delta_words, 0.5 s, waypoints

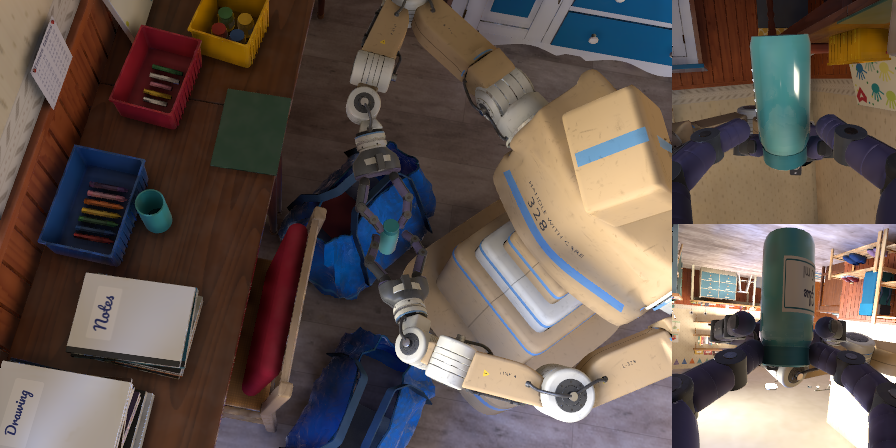R 172 1334 510, 23 30 -92, 96 5 26, 26, tips 0 -20 146, 0 22 146. L 178 1351 484, -16 24 96, -99 -3 -16, 43, tips 0 29 147, 0 -30 147. Camera 1508, 5 93 36, 100 -5 0

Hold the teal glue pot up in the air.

R right 0 close 15t500515494i500477491 L left 2 down 3 away 10 tipaway 0 close 25t500492500i500508500
